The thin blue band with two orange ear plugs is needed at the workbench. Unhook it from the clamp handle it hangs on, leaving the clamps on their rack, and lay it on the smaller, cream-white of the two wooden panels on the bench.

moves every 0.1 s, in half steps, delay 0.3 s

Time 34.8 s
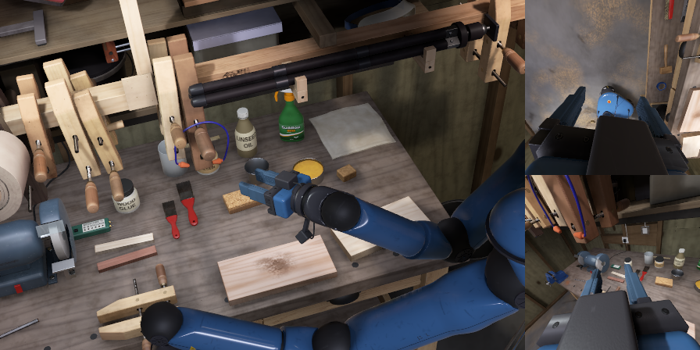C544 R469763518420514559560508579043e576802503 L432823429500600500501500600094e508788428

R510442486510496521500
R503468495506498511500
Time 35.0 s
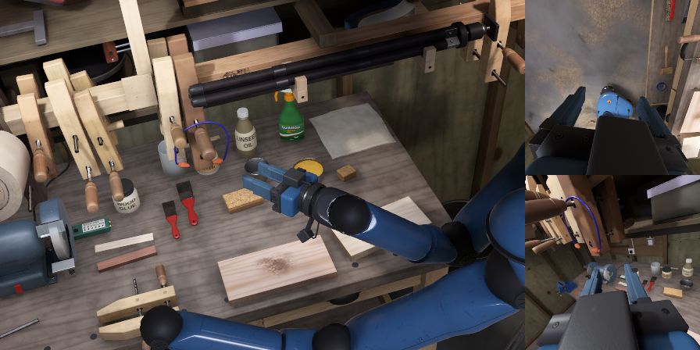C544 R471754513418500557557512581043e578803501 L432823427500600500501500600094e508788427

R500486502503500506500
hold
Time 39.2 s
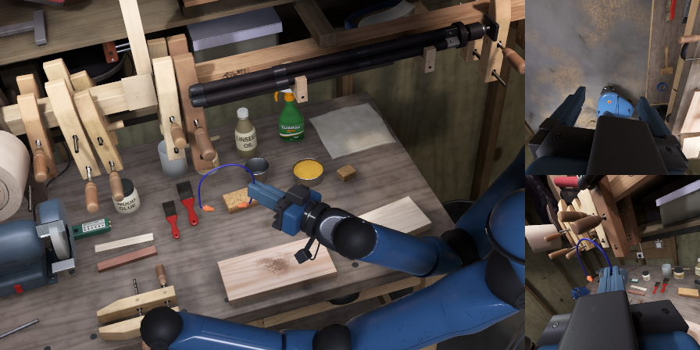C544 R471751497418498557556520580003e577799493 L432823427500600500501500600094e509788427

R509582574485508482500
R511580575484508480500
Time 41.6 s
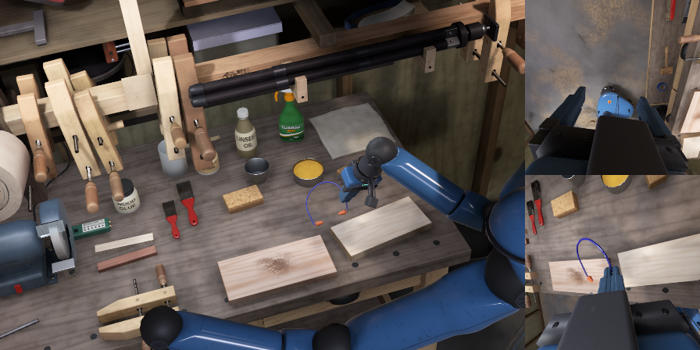C544 R525848584463590522590528535003e612822534 L432823427500600500501500600094e509788427

R588536513470506515500
R583538512473506517500
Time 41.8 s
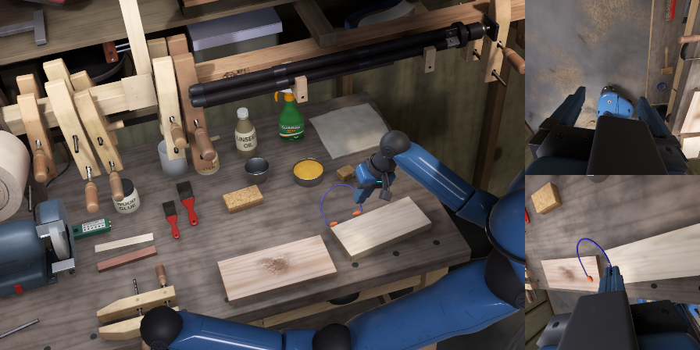C544 R534854587463592510590533529003e617823535 L432823427500600500501500600094e509788427

R569540510478504516500
R554542507484504515500
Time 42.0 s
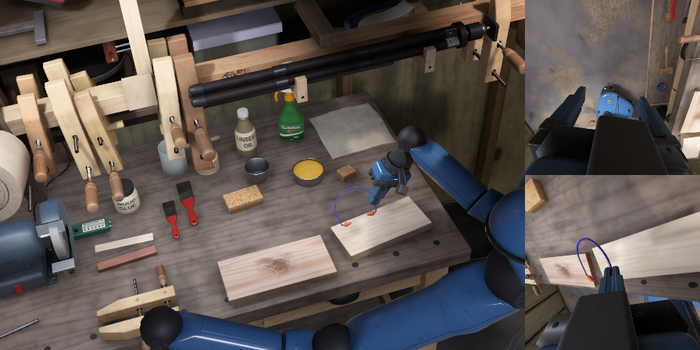C544 R544858589458591499588541523003e623824534 L432823427500600500501500600094e508788427

R533532504491504508500
R515516503496502503500
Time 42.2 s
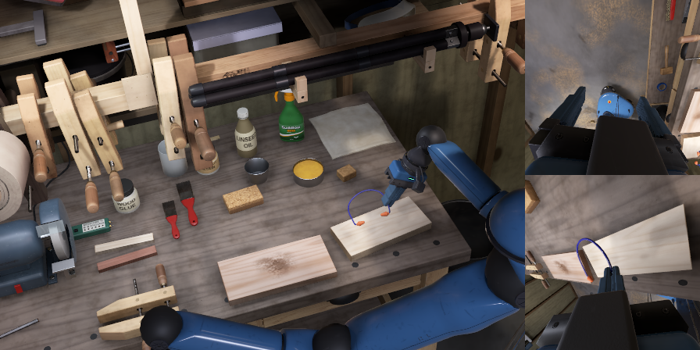C544 R552861590454588493586547518003e628825532 L432823427500600500501500600094e509788427

R504506501
hold
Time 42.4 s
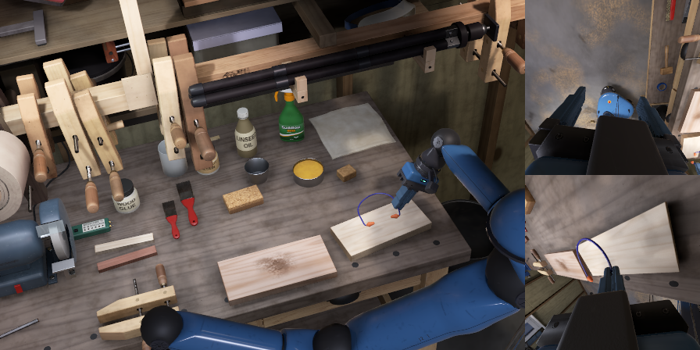C544 R559865591448584487583554513003e630825530 L432823427500600500501500600094e509788427

hold
hold
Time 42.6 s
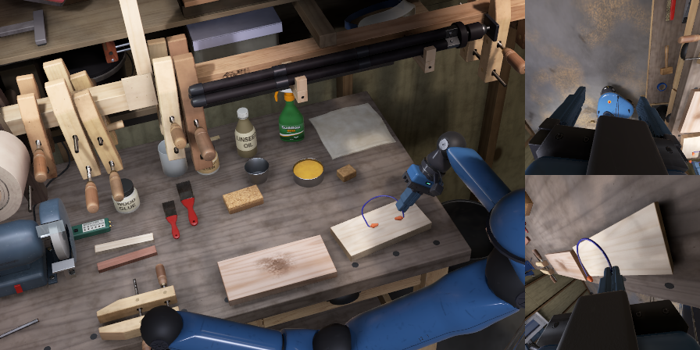C544 R562869591445582485582557510003e631826529 L432823427500600500501500600094e509788427

R500512500
R498524498
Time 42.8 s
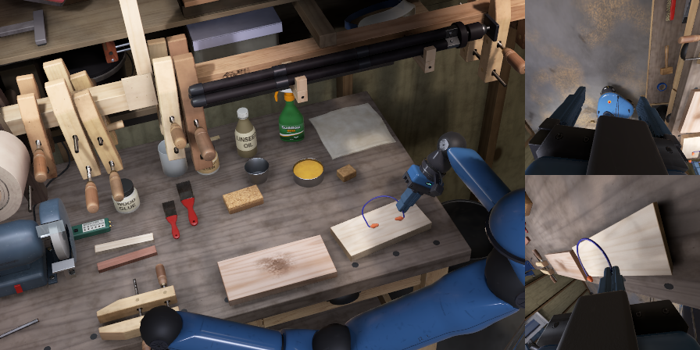C544 R562869591445582485582556510003e631826529 L432823427500600500501500600094e509788427

R497532496
R497534496
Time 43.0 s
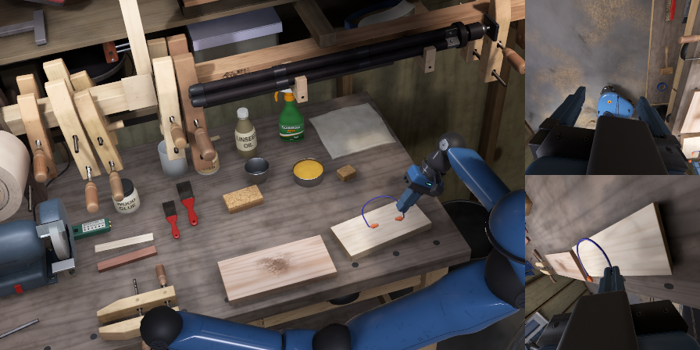C544 R562869591445582485582556510003e631826529 L432823427500600500501500600094e509788427

R500528498
R502520498500502500500
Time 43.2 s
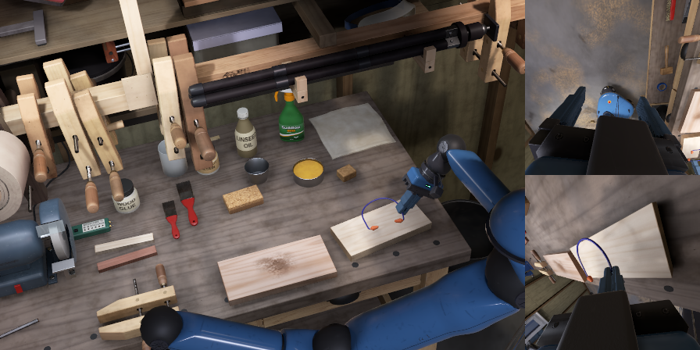C544 R562872591445582485582556510003e631826529 L432823427500600500501500600094e509788427

R502512500
R500506500
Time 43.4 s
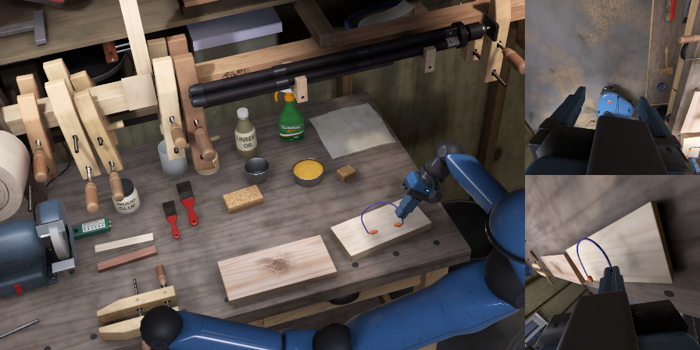C544 R561875591445582485582556510003e631826529 L432823427500600500501500600094e509788427

hold
hold
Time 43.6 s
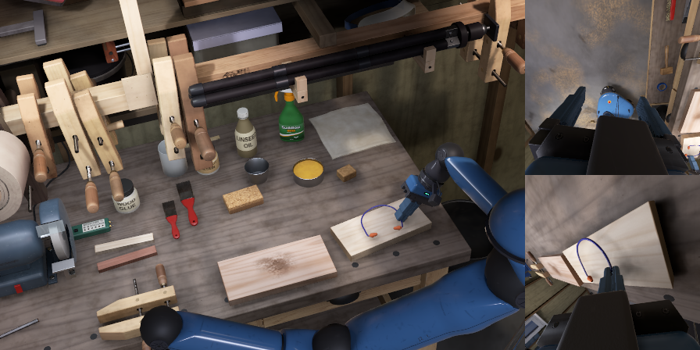C544 R561878591445582485582556510003e631826529 L432823427500600500501500600094e509788427

R500500500500500500512
hold
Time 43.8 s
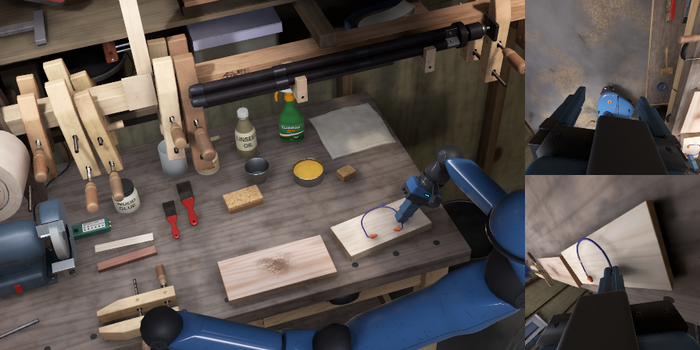C544 R561879591445582485582556509003e631826529 L432823427500600500501500600094e509788427

hold
hold
R502498500500500500506
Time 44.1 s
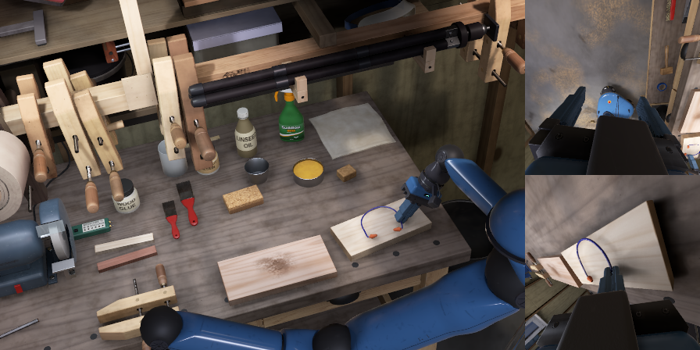C544 R561879591445582485582557509003e631826529 L432823427500600500501500600094e509788427

R509490503
R517480505500500500516
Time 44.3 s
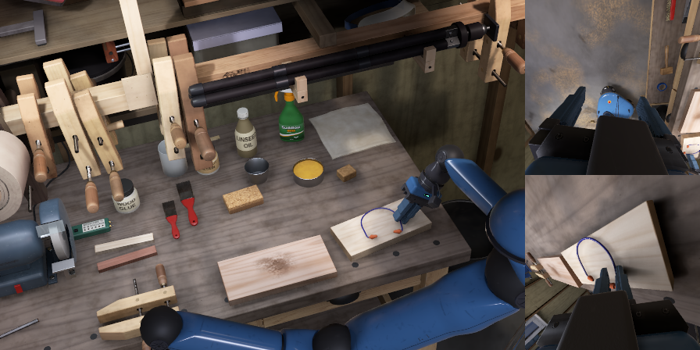C544 R561879591445582485582557509015e631826529 L432823427500600500501500600094e509788427

R521460506
R526444508498500500529
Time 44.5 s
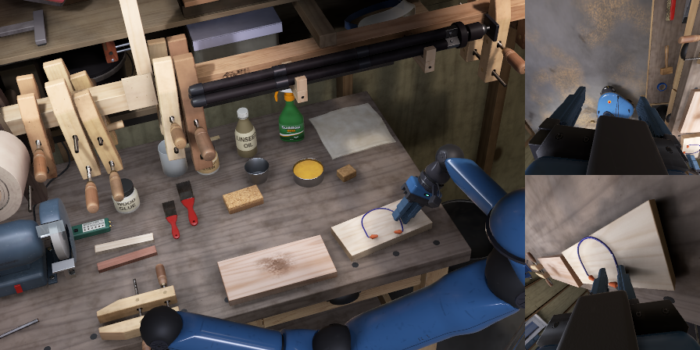C544 R561879591445582485582557510021e631826529 L432823427500600500501500600094e509788427

R532432509
R534422508500498500538
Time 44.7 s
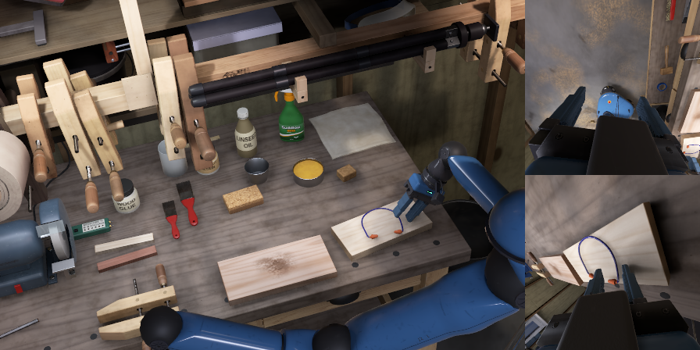C544 R564876591445582485582557510037e631826528 L432823427500600500501500600094e509788427

R534424508
R532432510500500500516
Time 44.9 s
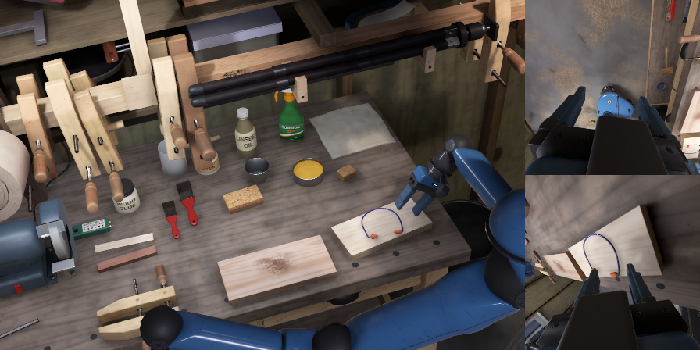C544 R567869592445582485582557509058e632826528 L432823427500600500501500600094e508788427

R522452508
R511476504
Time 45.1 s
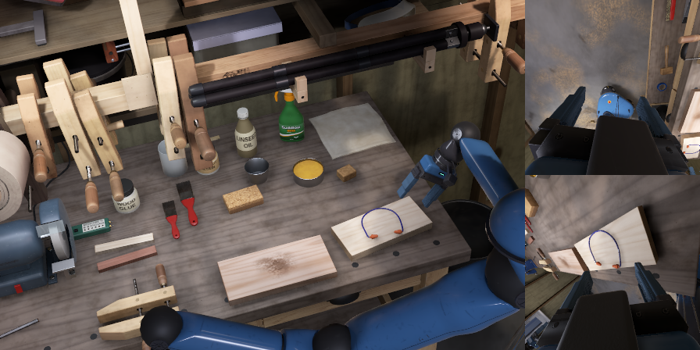C544 R571860593445582485582557510085e632826528 L432823427500600500501500600094e509788427

R504492501
hold
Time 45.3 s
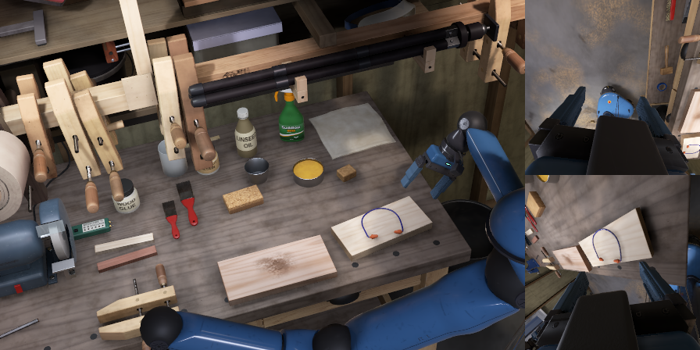C544 R574853594445582485582557510094e632826530 L432823427500600500501500600094e509788427

hold
hold
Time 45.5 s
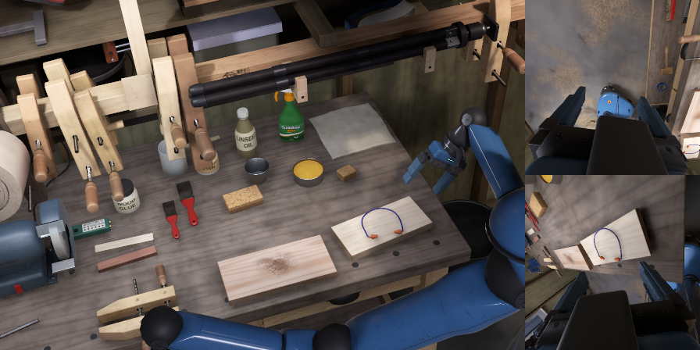C544 R575851595445582485582557510094e632825530 L432823427500600500501500600094e509788427

hold
hold
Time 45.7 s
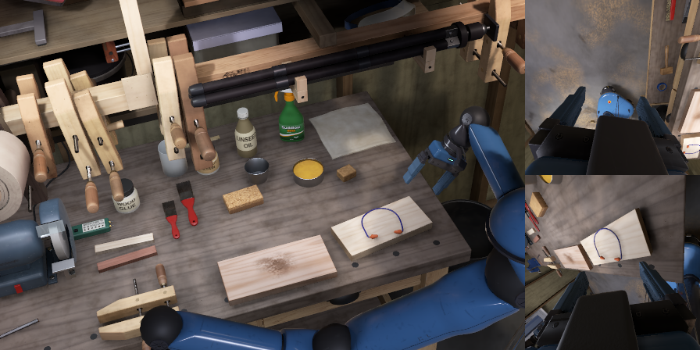C544 R575851595445582485582557510094e632825531 L432823427500600500501500600094e509788427

hold
hold
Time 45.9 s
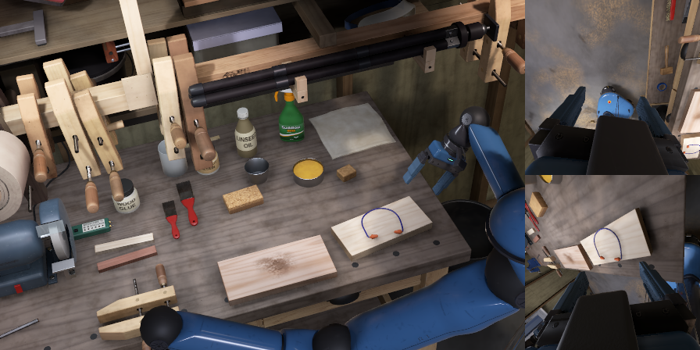C544 R575851595445582485582557510094e632825531 L432823427500600500501500600094e509788427

hold
hold
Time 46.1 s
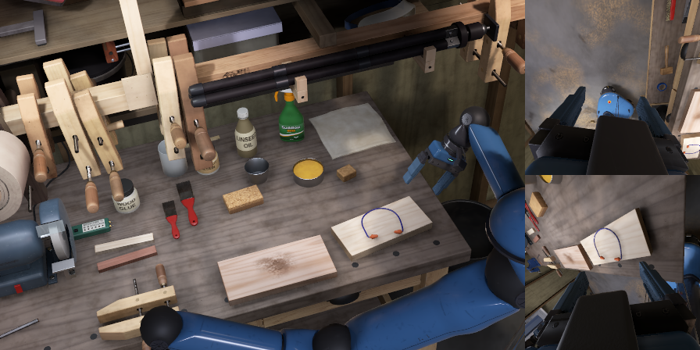C544 R575851595445582485582557510094e632825531 L432823427500600500501500600094e509788427

hold
hold
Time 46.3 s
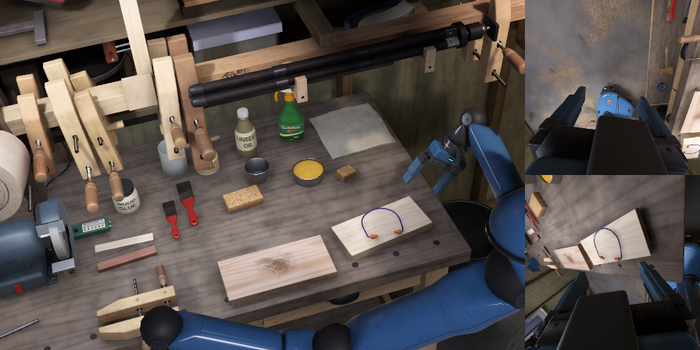C544 R575851595445582485582557510094e632825531 L432823427500600500501500600094e509788427

done
